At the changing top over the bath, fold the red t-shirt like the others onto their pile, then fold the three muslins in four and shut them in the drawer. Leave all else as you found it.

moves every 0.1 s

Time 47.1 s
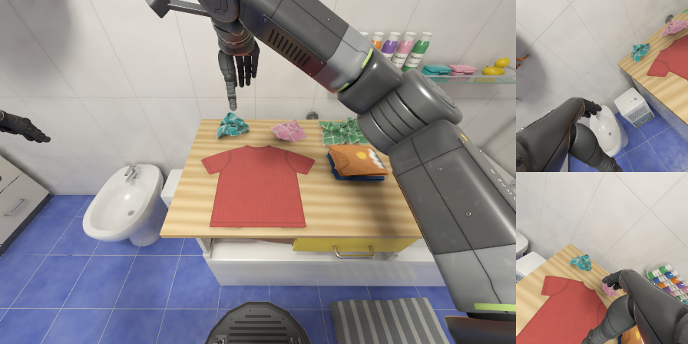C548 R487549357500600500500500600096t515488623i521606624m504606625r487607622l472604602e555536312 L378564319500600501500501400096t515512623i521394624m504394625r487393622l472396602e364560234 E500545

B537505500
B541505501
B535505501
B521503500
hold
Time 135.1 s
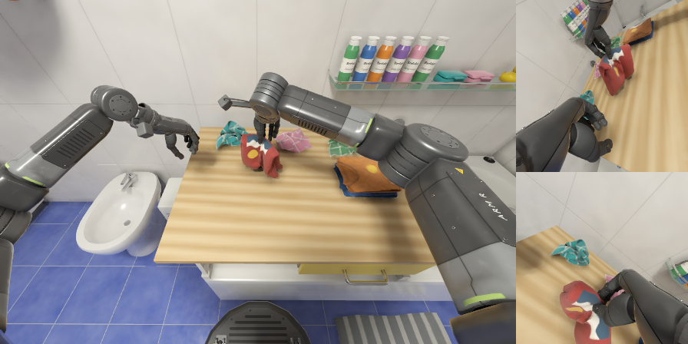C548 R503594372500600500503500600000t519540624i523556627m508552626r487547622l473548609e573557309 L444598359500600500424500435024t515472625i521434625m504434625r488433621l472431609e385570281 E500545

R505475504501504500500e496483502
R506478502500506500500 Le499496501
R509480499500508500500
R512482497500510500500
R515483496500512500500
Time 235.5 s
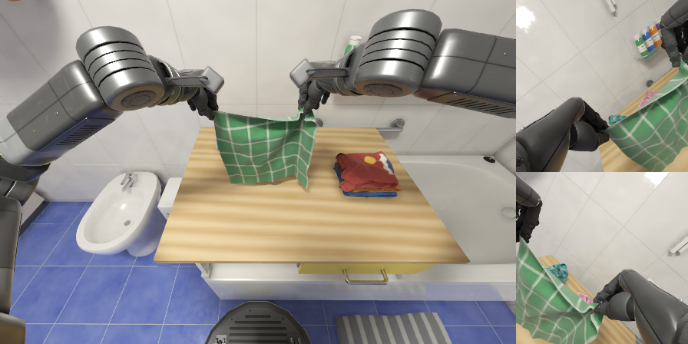C548 R528554349493594533479466592000t514540626i523552626m503552627r488547622l473549610e612527285 L473557348511594533483534408000t513459625i522449626m504453625r487453622l472451609e394555293 E500545

R501502495499497500500 L499496496501503503500
R501501496 L499497496501503503500
R501501496500498500500 L499497497500502502500
L499497498500502501500
R500500498 L499498498500501501500
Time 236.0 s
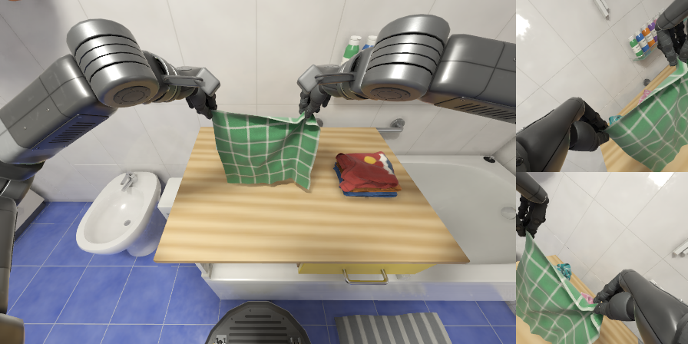C548 R528555347491594532476467591000t514540626i523552626m503552627r488547622l473549610e613528284 L472556347509594533477534409000t513459625i522449626m504453625r487453622l472451609e393554293 E500545

R500500498 L499498498
hold
hold
hold
hold
hold
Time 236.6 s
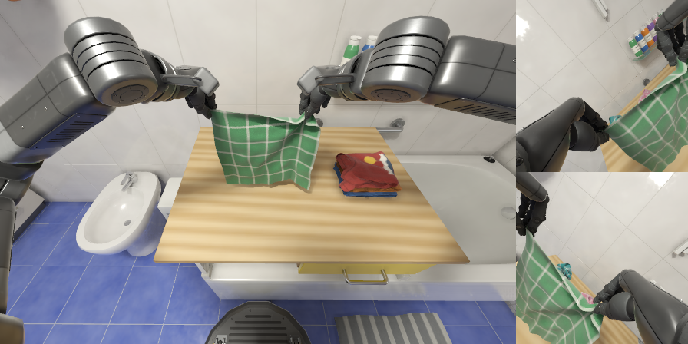C548 R528556347491594532476467591000t514540626i523552626m503552627r488547622l473549610e613528284 L472556347508594533477534409000t513459625i522449626m504453625r487453622l472451609e393554292 E500545

hold
R500500499 L500500499
R500502498e501497498 L500501498
R500505498e501500499 L500504497500501500500
R500507497500499500500e502502499 L500506497499501500500e498500498
R500511497499499500500 L499509497e497502497
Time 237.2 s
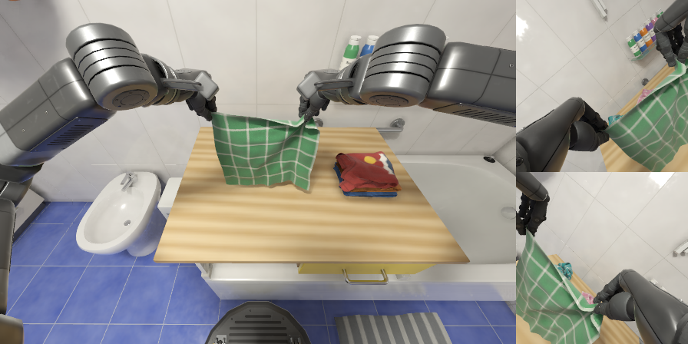C548 R528557347491594532475467591000t514540626i523552626m503552627r488547622l473549610e614528283 L472557346509594533476534409000t513459625i522449626m504453625r487453622l472451609e392554292 E500545

R500513498 L499510498499500501500e498502498
R500516498498500499500 L500513498498500501500
R500517498 L500514498
R500517498498500499500 L500514498498500500500
R500517499 L499513499498500501500
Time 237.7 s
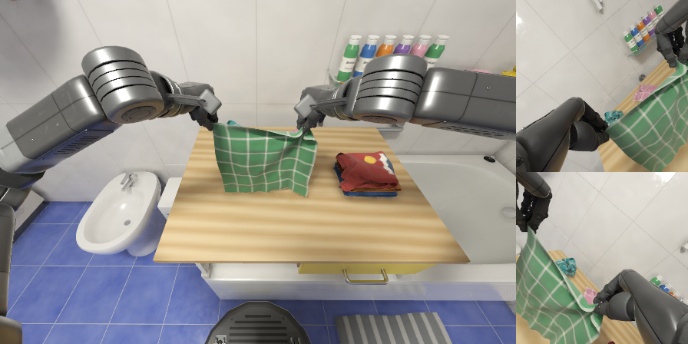C548 R528566346492595529475470592000t514540626i523552626m503552627r488547622l473549610e614531284 L472564346508595530476531408000t513459625i522449626m504453625r487453622l472451609e391557291 E500545

R500514503498500500500 L500513504498500501500
R500513508498500500500 L500512509498500501500
R500511513498500499500 L500511514498500500500
R500510516498500499500 L500510518498500500500
R500509519498500499500 L500510521498500500500
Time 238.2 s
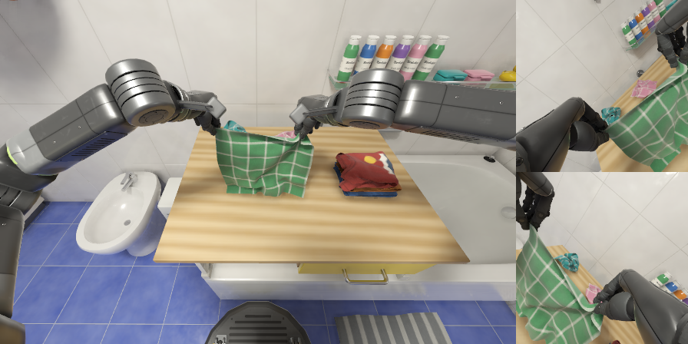C548 R528573350493596526474473593000t514540626i523552626m503552627r488547622l473549610e612535287 L472570350507596526476527407000t513459625i522449626m504453625r487453622l472451609e393560292 E500545

R500509520498500500500e492503508 L499509522498500501500
R500510520498500500500e492503508 L499510522498500501500
R500510520498500499500e492502508 L500510521498500501500
R499511519e491503509 L500511519
R500510517499500500500 L500510517499500500500
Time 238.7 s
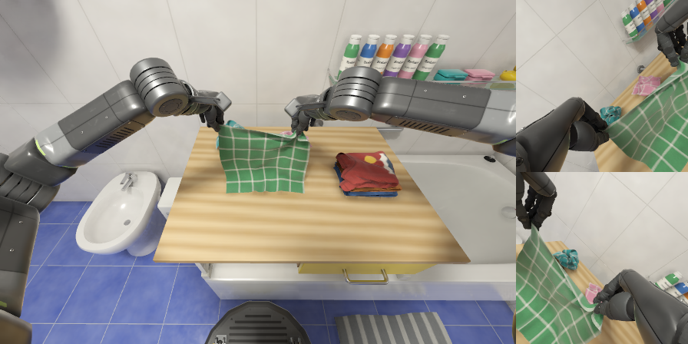C548 R528579362494597522474478594000t514540626i523552626m503552627r488547622l473549610e608536291 L472576362505597522475522406000t513459625i522449626m504453625r487453622l472451609e397562294 E500545

R500511515499500500500 L499511516499500500500
R500511516499500499500 L500512516499500500500
R500512517499500499500 L500512517499500500500
R500512517498500500500 L500511517498500500500
R500512516 L500511516
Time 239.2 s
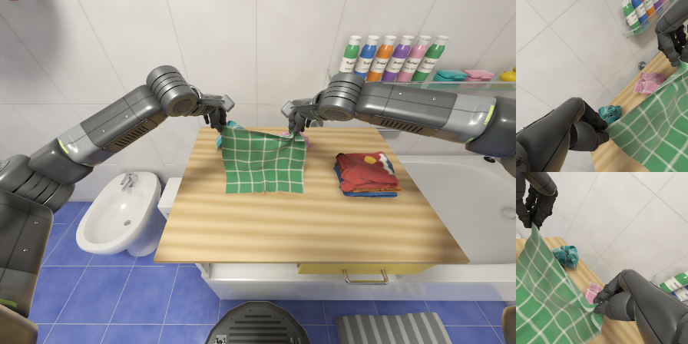C548 R528586371495598518474481594000t514540626i523552626m503552627r488547622l473549610e604539295 L472583372505598519475519405000t513459625i522449626m504453625r487453622l472451609e400564296 E500545

R500511516499500500500 L500512516499500501500
R500512515 L500513516
R500512515500500499500 L500512515
R500513515 L500512515500500500500
R500512515500500500500 L499512515e507501504
